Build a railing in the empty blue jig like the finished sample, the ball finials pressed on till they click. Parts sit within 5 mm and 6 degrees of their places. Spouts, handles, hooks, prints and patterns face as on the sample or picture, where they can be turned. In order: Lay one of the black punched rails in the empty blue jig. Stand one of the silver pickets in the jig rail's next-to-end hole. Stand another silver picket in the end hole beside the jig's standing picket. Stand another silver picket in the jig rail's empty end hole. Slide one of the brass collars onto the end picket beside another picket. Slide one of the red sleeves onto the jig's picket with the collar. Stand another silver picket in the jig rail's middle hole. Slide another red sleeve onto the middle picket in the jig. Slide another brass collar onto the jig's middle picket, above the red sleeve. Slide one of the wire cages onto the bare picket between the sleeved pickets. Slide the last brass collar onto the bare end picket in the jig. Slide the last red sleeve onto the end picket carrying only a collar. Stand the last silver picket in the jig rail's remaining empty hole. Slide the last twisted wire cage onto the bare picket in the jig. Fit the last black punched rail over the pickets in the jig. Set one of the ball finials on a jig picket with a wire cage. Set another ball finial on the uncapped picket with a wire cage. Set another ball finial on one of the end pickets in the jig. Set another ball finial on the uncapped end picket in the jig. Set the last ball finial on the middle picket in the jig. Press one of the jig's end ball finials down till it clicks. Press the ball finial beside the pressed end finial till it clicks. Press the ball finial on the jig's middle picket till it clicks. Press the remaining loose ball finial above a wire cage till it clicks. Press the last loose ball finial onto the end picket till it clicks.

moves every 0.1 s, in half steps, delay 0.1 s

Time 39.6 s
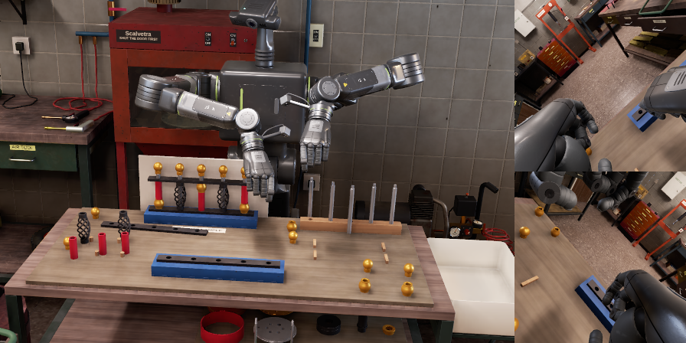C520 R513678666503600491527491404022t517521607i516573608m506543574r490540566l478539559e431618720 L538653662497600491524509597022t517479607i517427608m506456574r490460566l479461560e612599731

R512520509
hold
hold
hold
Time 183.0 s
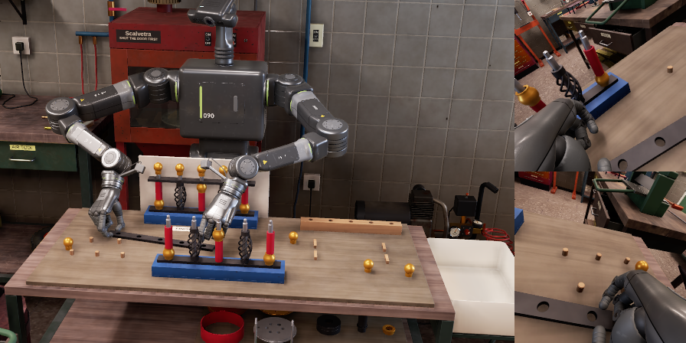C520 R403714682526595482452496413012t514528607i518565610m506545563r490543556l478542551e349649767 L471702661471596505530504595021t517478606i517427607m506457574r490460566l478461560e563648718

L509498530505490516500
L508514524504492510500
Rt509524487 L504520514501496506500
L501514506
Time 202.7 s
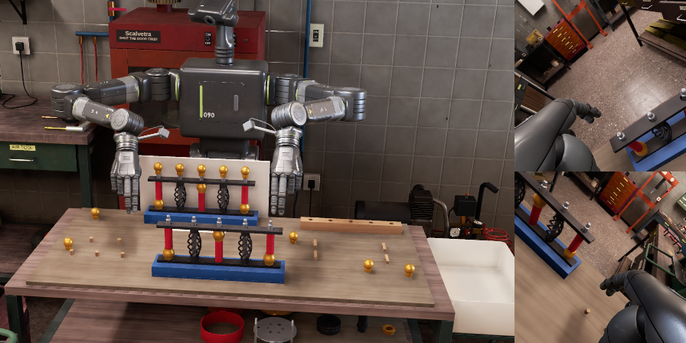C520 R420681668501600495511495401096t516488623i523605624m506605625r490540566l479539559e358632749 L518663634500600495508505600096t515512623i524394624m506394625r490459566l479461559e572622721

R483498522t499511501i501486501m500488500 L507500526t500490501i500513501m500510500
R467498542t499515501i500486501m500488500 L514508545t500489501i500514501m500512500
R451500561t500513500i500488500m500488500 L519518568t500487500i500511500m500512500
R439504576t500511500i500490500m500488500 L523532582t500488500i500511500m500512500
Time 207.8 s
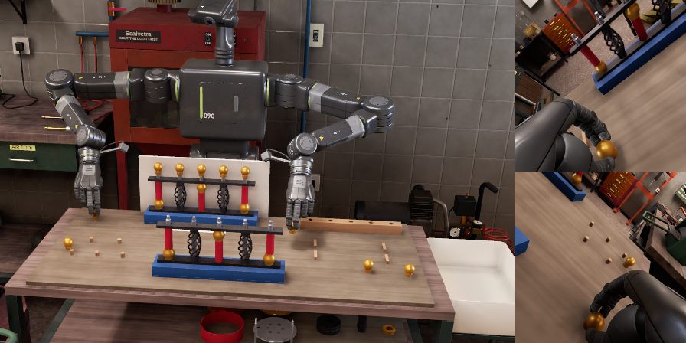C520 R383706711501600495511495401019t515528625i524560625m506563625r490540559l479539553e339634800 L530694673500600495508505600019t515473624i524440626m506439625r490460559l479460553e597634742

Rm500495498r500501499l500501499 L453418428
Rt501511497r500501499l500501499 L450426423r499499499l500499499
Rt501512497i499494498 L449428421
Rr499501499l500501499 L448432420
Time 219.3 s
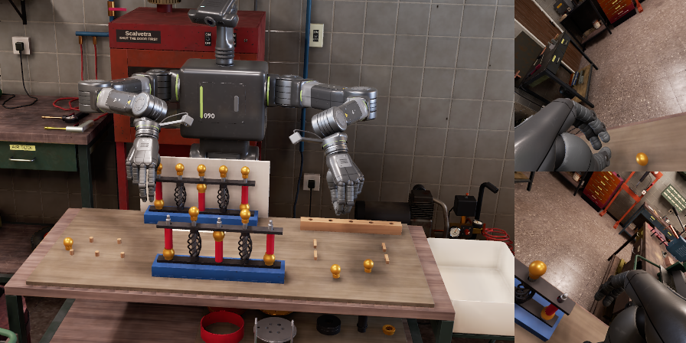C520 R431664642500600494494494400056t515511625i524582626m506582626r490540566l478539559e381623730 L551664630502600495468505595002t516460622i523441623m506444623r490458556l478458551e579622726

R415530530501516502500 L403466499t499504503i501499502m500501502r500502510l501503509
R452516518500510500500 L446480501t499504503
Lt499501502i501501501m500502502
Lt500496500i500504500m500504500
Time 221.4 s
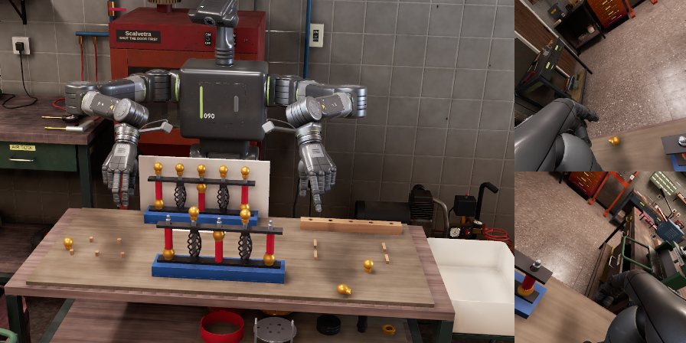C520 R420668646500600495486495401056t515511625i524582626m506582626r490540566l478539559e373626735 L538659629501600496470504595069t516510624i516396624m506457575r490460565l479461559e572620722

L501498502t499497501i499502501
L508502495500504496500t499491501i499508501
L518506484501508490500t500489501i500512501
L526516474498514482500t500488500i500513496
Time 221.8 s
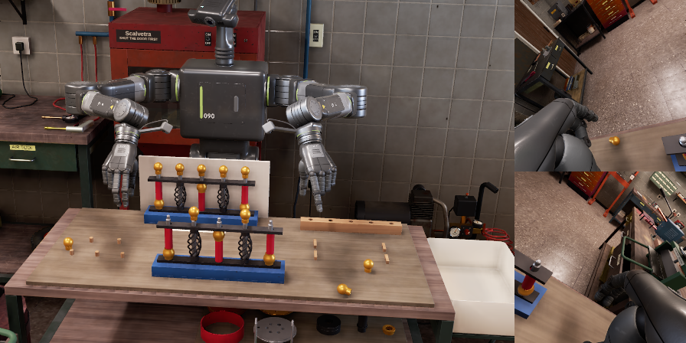C520 R420668646500600495486495401056t515511625i524582626m506582626r490540566l478539559e373626735 L539660628503600496472505596061t515506625i515402625m506457575r490460566l479461559e572620722

L530526469500518477500t500491496i500511491
L531536467499522472500t500490490i500512484
L532540468500524469500t501488483i501511486
L527540471497526469500t501490486i502509492
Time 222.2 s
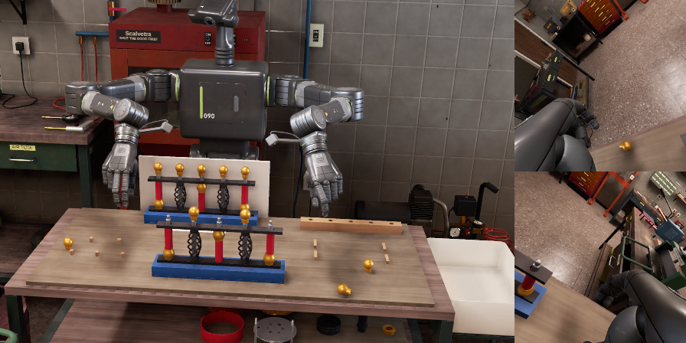C520 R420668646500600495486495401056t515511625i524582626m506582626r490540566l478539559e373626735 L546665622518598495484508598038t515491618i515420613m506457575r490460566l479461559e568623719

L525542475497528469500t501490491i501503497
R499498503 L524540478497526469500t500496497i500503499
L522542479499526468500t500496499i500502500
L521542480499526468500t500499500i500502500m500500499
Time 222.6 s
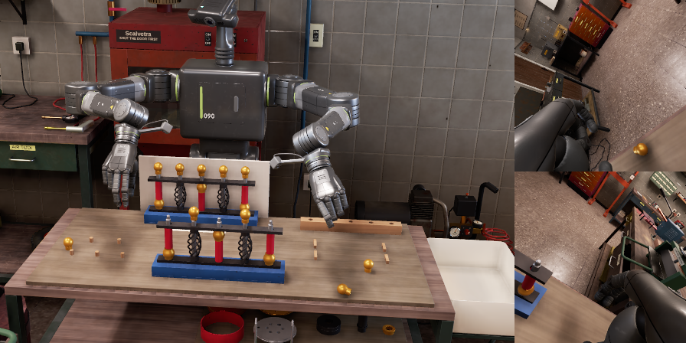C520 R420668646500600494486494401056t515511625i524582626m506582626r490540566l478539559e373626735 L551673616536593489504510599025t516481606i516426607m506457575r490460566l479461559e566627718

L521544480499526468500t500501500
L521548480499526468500t500501500i500501500
L522550482499526468500t500497499i501504499m501500498r500500499l500500499e484526493
L520556483499526468500t499500500i500501500m501500500r500500501l500499500e481528493
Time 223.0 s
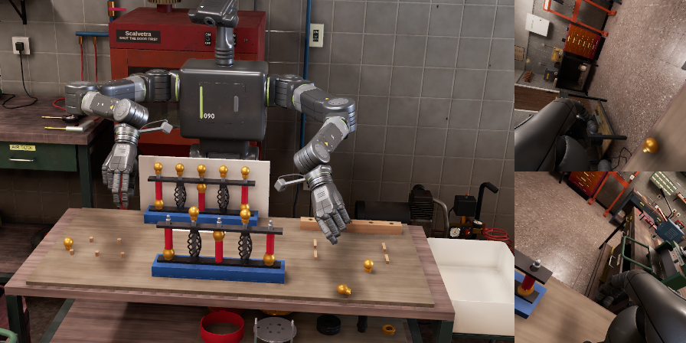C520 R420668646500600495486495401056t515511625i524582626m506582626r490540566l478539559e373626735 L556682612553583482523507597024t516481606i517428607m506457574r490460566l479461559e564632717

L522558482497526469500t500499500i500498500m500500501l500500501e480530494
L518564484497524473500r500500501l500500501
L516564488500520477500
L510560494499514484500
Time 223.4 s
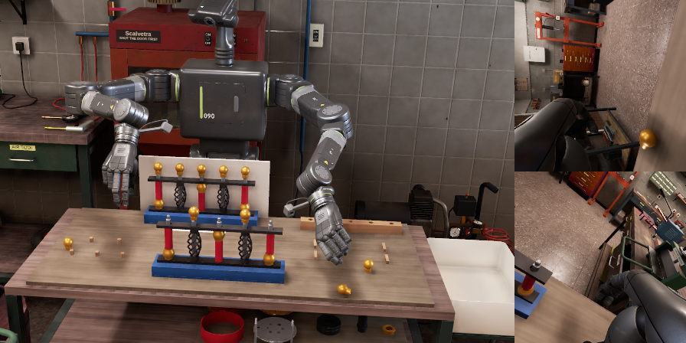C520 R420668646500600494486494401056t515511625i524582626m506582626r490540566l478539559e373626735 L560694607564571471539502592022t516479606i517427607m506457574r490460566l479461560e560639716

L505548497
L501528502
hold
hold
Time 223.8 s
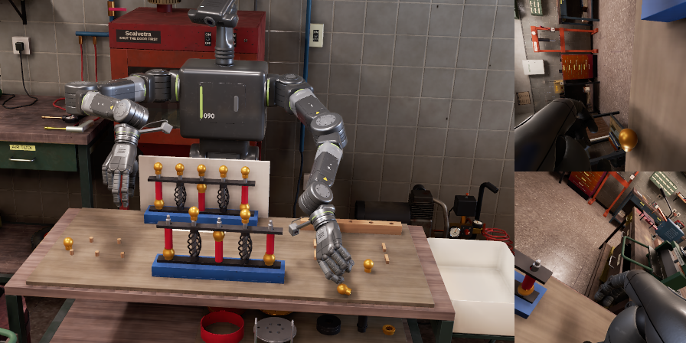C520 R420668646500600495486495401056t515511625i524582626m506582626r490540566l478539559e373626735 L561702606566568468543500590022t516479606i517427607m506457574r490460566l479461560e557643716

hold
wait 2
L502496503
hold
L502496503
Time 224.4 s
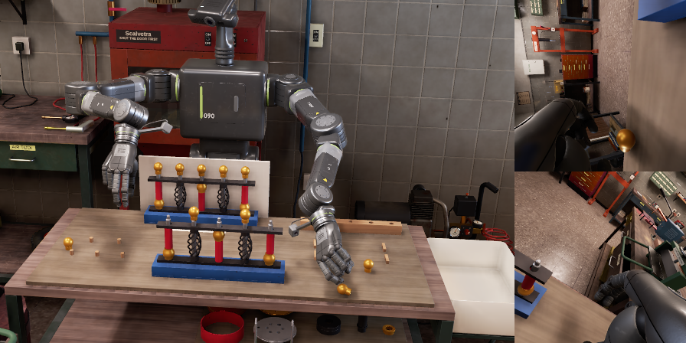C520 R420668646500600495486495401056t515511625i524582626m506582626r490540566l478539559e373626735 L562702606566568468543500590022t516479606i517427607m506457574r490460566l479461560e558643716

hold
hold
L499512503500504500500
L499526503500508500500
L500538504
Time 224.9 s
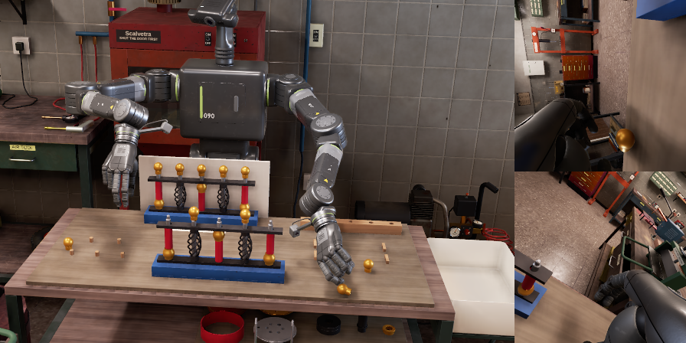C520 R420668646500600495486495401056t515511625i524582626m506582626r490540566l478539559e373626735 L562704606565568467545500589022t516479606i517427607m506457574r490460566l479461560e557645716

L499538506500504500500
L499536506
L500528504
L499516503
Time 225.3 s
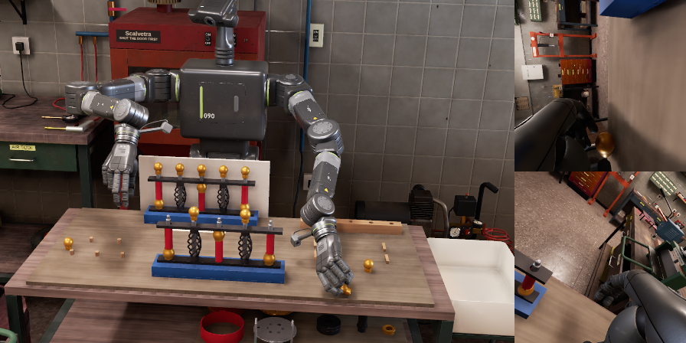C520 R420668646500600495486495401056t515511625i524582626m506582626r490540566l478539559e373626735 L562712606565568466547500588022t516479606i517427607m506457574r490460566l479461560e555649716

hold
hold
hold
Lt501499500i500501500
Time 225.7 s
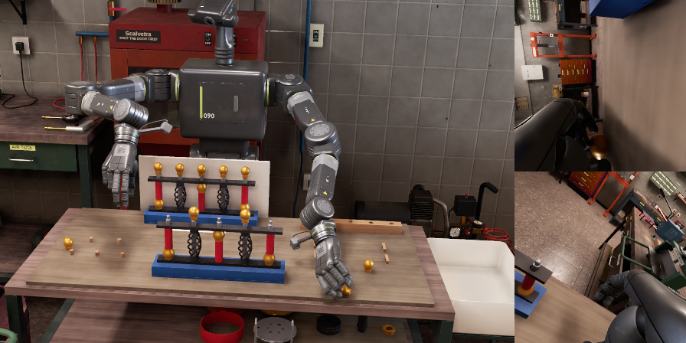C520 R420668646500600494486494401056t515511625i524582626m506582626r490540566l478539559e373626735 L561712606565568466547500588022t516479606i517427607m506457574r490460566l479461560e554650716

Lt501495500i500505500
hold
Li500505500
Lt500498500i501505500
Li501505500
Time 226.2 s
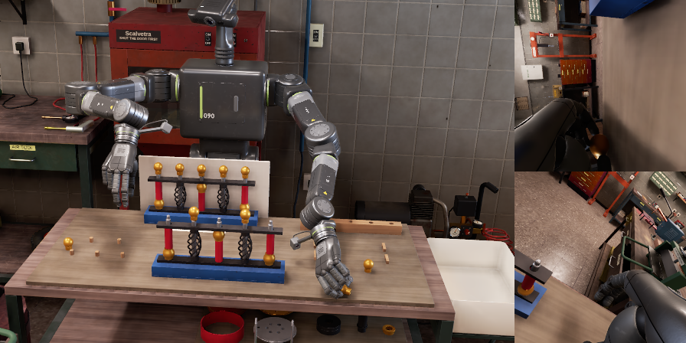C520 R420668646500600495486495401056t515511625i524582626m506582626r490540566l478539559e373626735 L561712606565568466547500588015t517474606i517432607m506457574r490460566l479461560e554650716

Lt500503500i501505500
Li500505500
Lt500499500i500501500r500500499
Lt500495499i500502498m500500498r500500498l500500498
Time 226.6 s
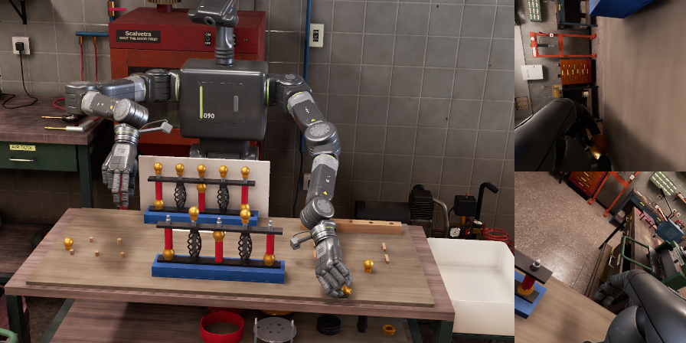C520 R420668646500600495486495401056t515511625i524582626m506582626r490540566l478539559e373626735 L561712606565568466547500588015t517477606i518437608m506457574r490460566l479461560e553650716

Lt500493498i501505497m500500497r500500497l501500497
Lm500500497r500500497
Li501505499m500500497r500500497l501499497
L500498504t500499500i500503500m500500497r500500497
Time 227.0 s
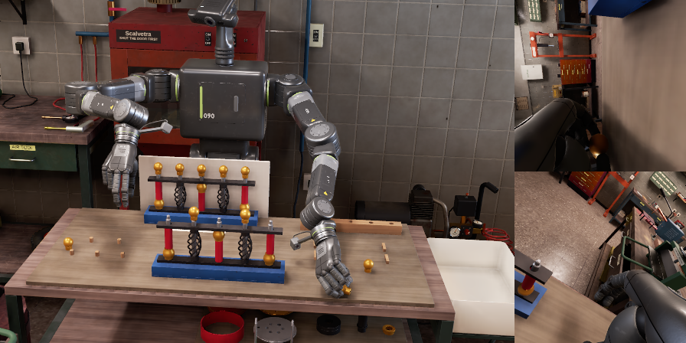C520 R420668646500600495486495401056t515511625i524582626m506582626r490540566l478539559e373626735 L561713606565568466547500588011t517472606i518437607m506457571r490460563l479461557e554650716

Lm500500497r500500497l500500498
Lt501499500i501504499m500500497l500500498
Lm500499498r500499498l500499498
hold
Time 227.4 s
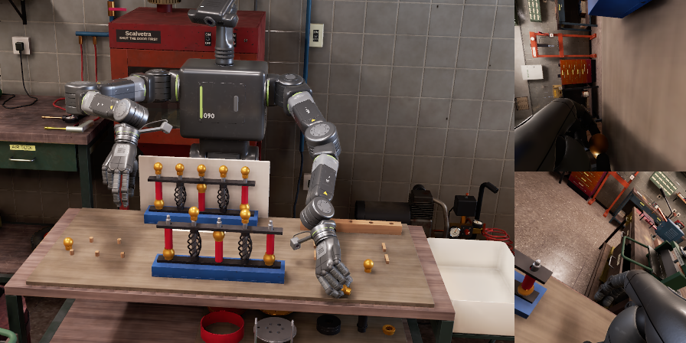C520 R420668646500600494486494401056t515511625i524582626m506582626r490540566l478539559e373626735 L561712606565568466547500588011t517472606i518436608m506456567r490460560l479460554e554650716

Lt500498499i500505498
L500496504t500497499m500500499r499499499l500500499
L499494503t500497498i501506497m500500498r499499498l500499498
Lm500500497
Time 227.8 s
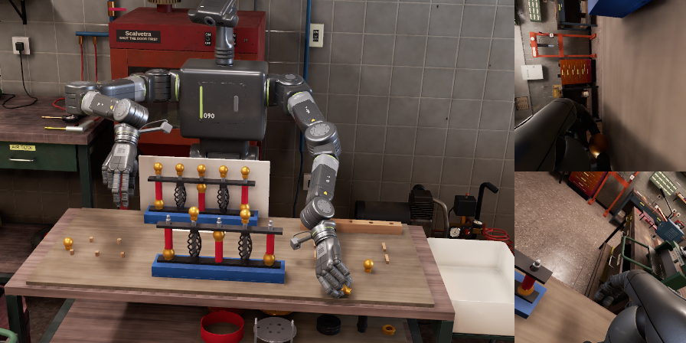C520 R420668646500600495486495401056t515511625i524582626m506582626r490540566l478539559e373626735 L561712606565568466547500588011t517472607i518436608m506456566r490459559l479459553e554650716

L499494503t500499499i501504498r500499498
Lt500500499m500500501r500499500l500500501
Lr500500501l500501501
Li500504499m500500503r500500502l501501502
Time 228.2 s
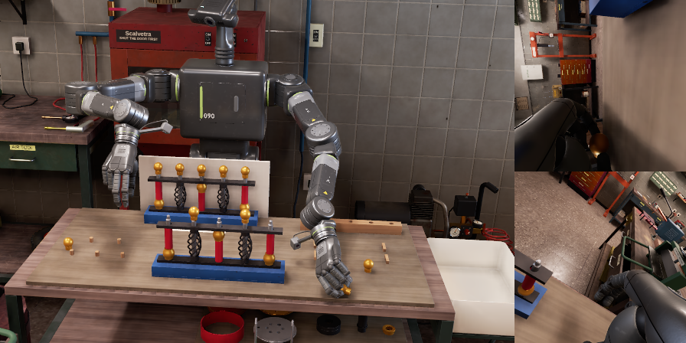C520 R420668646500600495486495401056t515511625i524582626m506582626r490540566l478539559e373626735 L562712606565568466547500588011t518472606i518436608m506456565r490458558l478459552e554650716

hold
hold
L500482504
L499466506
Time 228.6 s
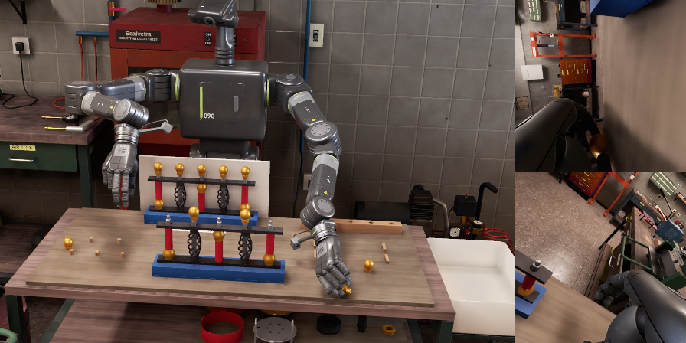C520 R420668646500600495486495401056t515511625i524582626m506582626r490540566l478539559e373626735 L561712606565568466547500588012t518473606i518436608m506456567r490458559l479459554e555649716

L497458511
L491464520
L491474524499500503500t499498499
L490480522500498507500i501504498e528478506
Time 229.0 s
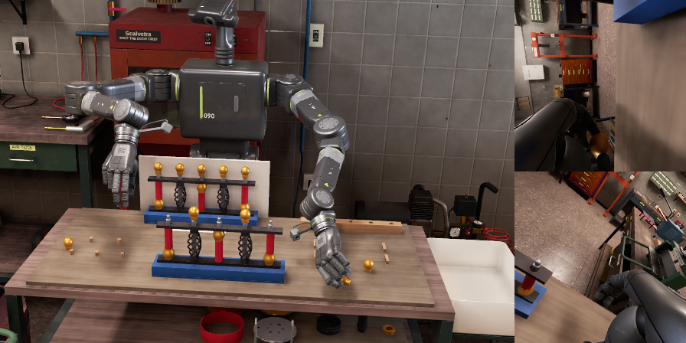C520 R420668646500600495486495401056t515511625i524582626m506582626r490540566l478539559e373626735 L560705609564568465547500588012t518473606i518436608m506456567r490458559l479459554e562644717

L493486519502496515500t499497499i501505498m500500499r500500499l500500499
L493488516504494521500t500496498i501506497m500500498r500500498l500499498
L497488514505492527500m500500497r500499498
L495490515504490533500t500496498i501507497r500499498
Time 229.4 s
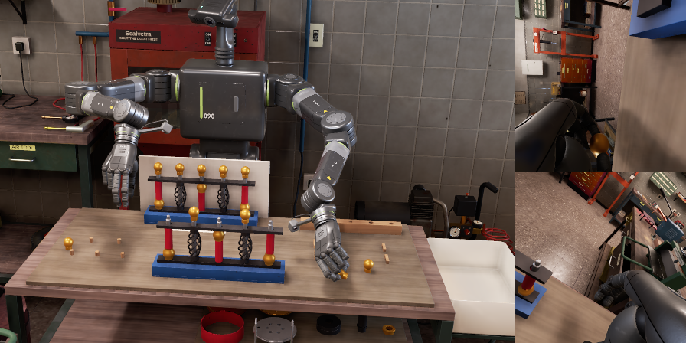C520 R420668646500600495486495401056t515511625i524582626m506582626r490540566l478539559e373626735 L559704611557576469544504590011t518472606i518436608m506456565r490458557l478458552e566641719

L498488515504488537500m500499498l500500499
L496490517505488539500
L498490515507488541500
L498494515507488541500
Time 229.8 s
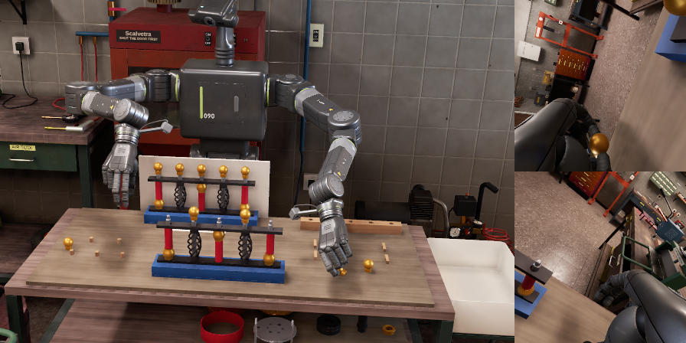C520 R420668646500600495487495401056t515511625i524582626m506582626r490540566l478539559e373626735 L558703614538589476534511593011t518472607i518436608m506455563r490457556l478458551e570641721

L500494514507488541500
L500494514505488539500
L500492514505488539500
L500494514507488541500e514506510
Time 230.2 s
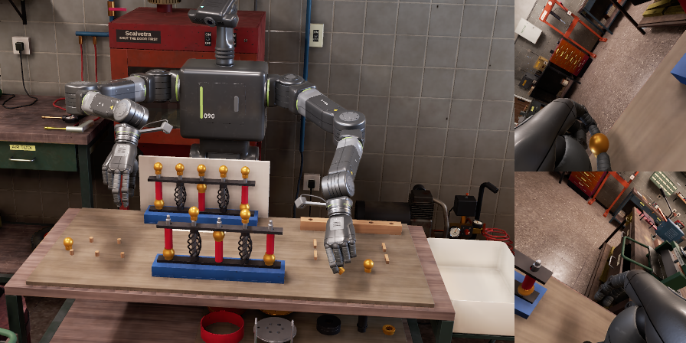C520 R420668646500600495486495401056t515511625i524582626m506582626r490540566l478539559e373626735 L557703616515597481524515596011t518472607i518436608m506455563r490457556l478458551e574642723

L498496515507488541500
L500496514505488542500
L500496514504488540500
L501498516505486539500
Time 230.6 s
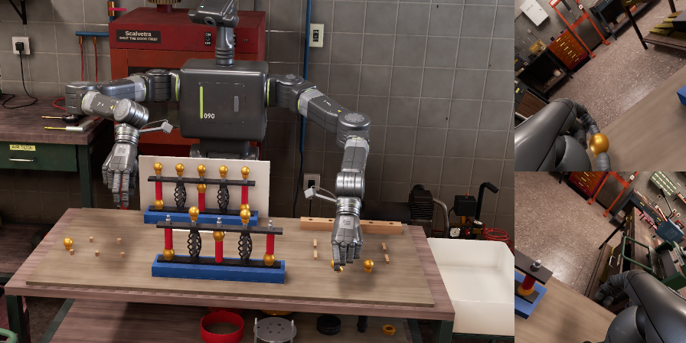C520 R420668646500600495486495401056t515511625i524582626m506582626r490540566l478539559e373626735 L556703619490598485512516598011t518472607i518436608m506455563r490457556l478458551e577645726

L499498517505486539500
L496500517507488541500
L498500515505488539500
L499500517505488539500
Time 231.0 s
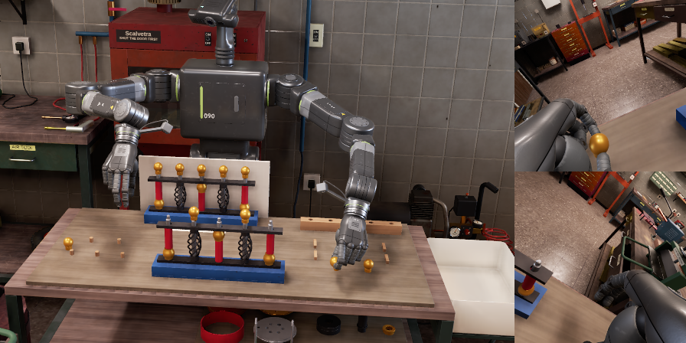C520 R420668646500600495486495401056t515511625i524582626m506582626r490540566l478539559e373626735 L555703621466593487499513599011t518472607i518436608m506455563r490457556l478458551e580649729

L497502518505490535500
L494502518503492531500
L493502516503494524500
L493502516502494518500
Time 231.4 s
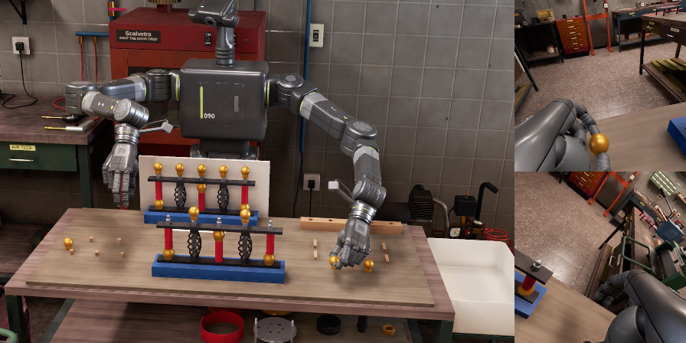C520 R420668646500600495486495401056t515511625i524582626m506582626r490540566l478539559e373626735 L554704624448585487491510599011t518472607i518436608m506455563r490457556l478458551e583653732

L490508522
L489514528e520500513
L489520524
L494520513
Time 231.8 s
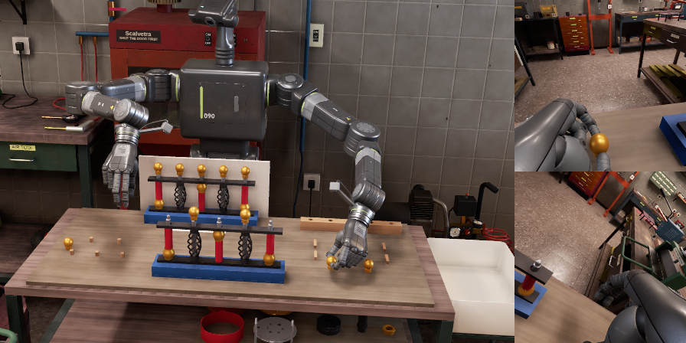C520 R420668646500600495486495401056t515511625i524582626m506582626r490540566l478539559e373626735 L552706628445582487489509599011t518472607i518436608m506455563r490457556l478458551e586653735

L496514505
hold
hold
L499496503
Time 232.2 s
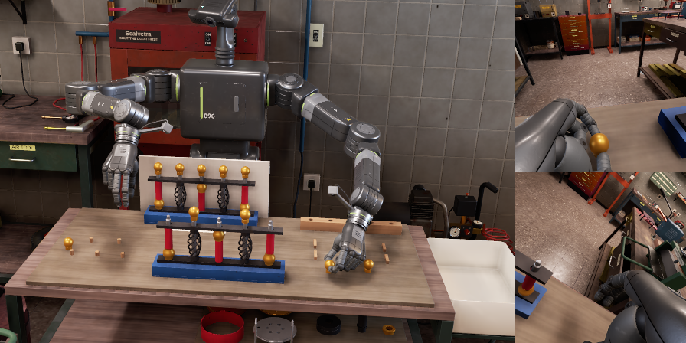C520 R420668646500600495487495401056t515511625i524582626m506582626r490540566l478539559e373626735 L552709628445582487489509599011t518472607i518436608m506455563r490457556l478458551e585655735

hold
L499498503
L499504503
L499508503t498496497i501506497
L499508503
L497508502
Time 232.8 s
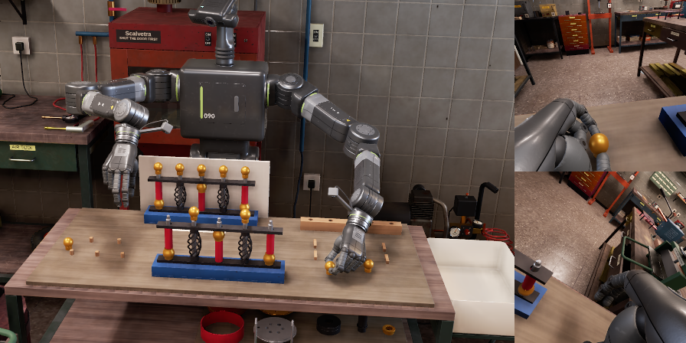C520 R420668646500600495486495401056t515511625i524582626m506582626r490540566l478539559e373626735 L552711628445583487489509599011t516471606i518436608m506455563r490457556l478458551e585656735

L497508502
L497508502
L499508503t501497498
L499506503
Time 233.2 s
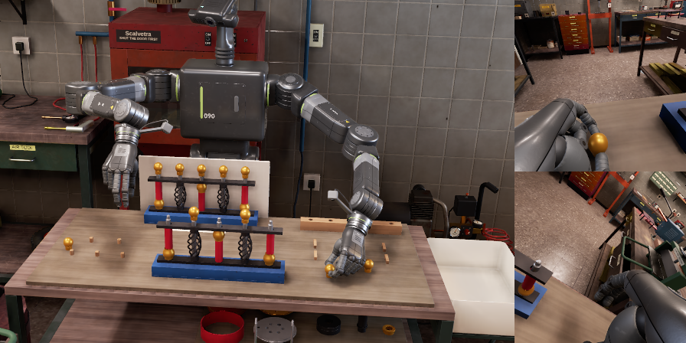C520 R420668646500600494486494401056t515511625i524582626m506582626r490540566l478539559e373626735 L552712628445582486489509599010t517470605i518436607m506455563r490457556l478458551e584657735

L499496503
hold
hold
hold
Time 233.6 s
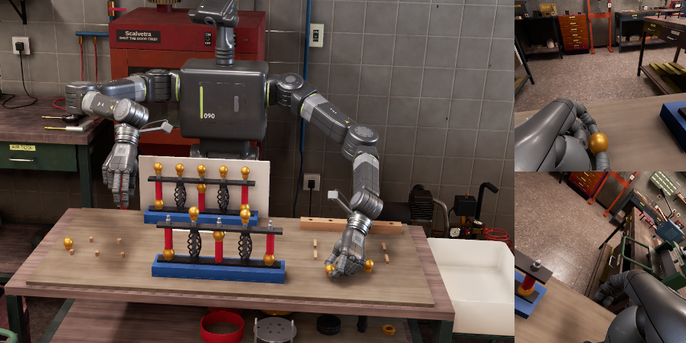C520 R420668646500600495486495401056t515511625i524582626m506582626r490540566l478539559e373626735 L552712628445582487489509599010t517471606i518436607m506455563r490457556l478458551e584657735

hold
hold
L498498504
L498502504
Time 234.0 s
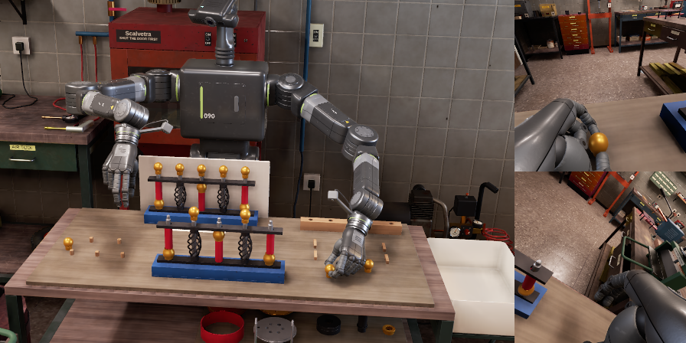C520 R420668646500600495486495401056t515511625i524582626m506582626r490540566l478539559e373626735 L552712628445582487489509599010t517471606i518436607m506455563r490457556l478458551e584657735

hold
hold
hold
R483500506500502500500 Lt500499499i501504499
R464504513500504500500 Lt500500501i500501500
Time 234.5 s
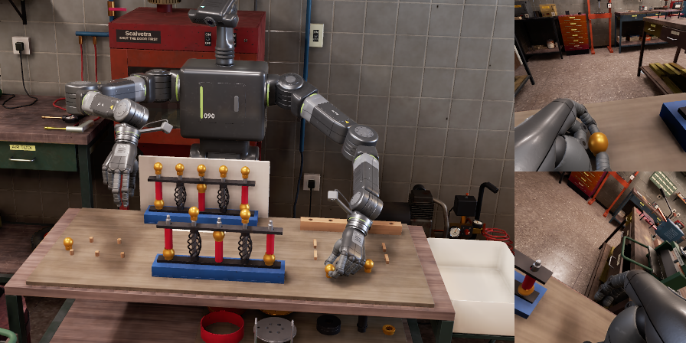C520 R420668646500600495486495401056t515511625i524582626m506582626r490540566l478539559e373626735 L552712628445582486489509599010t517471605i518436607m506455563r490457556l478458551e584657735

R440512521500508500500 Lt500501500i500499500
R424520526500512500500 Lt499502500i499498500
R410532530500516500500 Lt499503500i500498500
R403542534500518500500e450518548 L498496501t500503501i500498500
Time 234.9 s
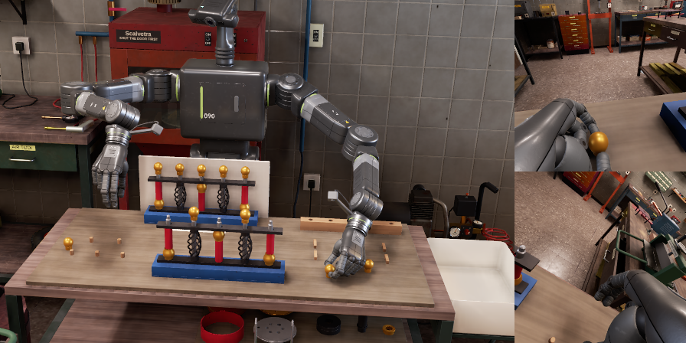C520 R409671650499600494481494402056t515511625i524582626m506582626r490540566l478539559e365628741 L552713629445583487489509599013t517472606i517433608m506455563r490457556l478458551e584657735

R402550535500520500500e454516547 L499480503t499507501i499493500m500501504r500501502l500500502
R403552534500520500500 L499460503m500502507r500503504l500501503
R407558532500520500500 L501438502500500500500m500502507r500502506l501503504
R413564531501518502500 L498432501502500499500m500500506r500501503l501502505
